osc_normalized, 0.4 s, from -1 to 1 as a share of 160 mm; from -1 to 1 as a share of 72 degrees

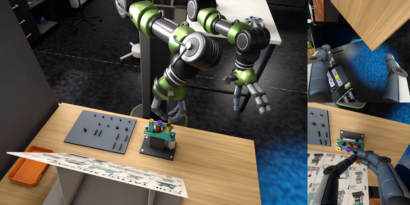R 545 134 1054, -1 5 -100, -22 97 5, 3, tips 0 -13 145, 12 6 145, -12 10 147. L 413 404 1008, 61 33 -72, -63 -34 -69, 126, tips 0 75 145, 12 -74 147, -12 -74 147. Base. Camera 952 165 1533, -68 -13 -72, -20 98 1

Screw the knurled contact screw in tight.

[0.010, 0.007, 0.000, -0.003, 0.002, 0.646, 0.83, 0.000, -0.006, 0.000, 0.000, 0.022, 0.004, 0.000, 0.014, -0.001, 0.000, 0.000, 0.000, 0.000, 0.000, 0.000, -1.00, 0.000, 0.000, 0.000, 0.000, 0.000, 0.000, 0.000, 0.000, 0.000, 0.000, 0.000, 0.000]
